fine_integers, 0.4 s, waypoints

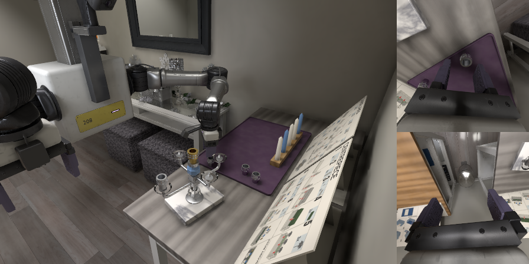R 500 -340 332, 0 0 -100, 0 100 0, 94. L 467 214 93, 0 0 -100, -73 68 0, 48. Base. Camera 905 -400 593, -55 68 -48, 79 62 -2
49983,-33982,33191,-7,-31404,-20,9400,46657,21392,9251,12570,-28775,27,4848,0,0,0

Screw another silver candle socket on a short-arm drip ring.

50022,-34057,33147,-8,-31412,-10,9400,46545,22830,7851,13317,-28428,41,4848,-68,1,1
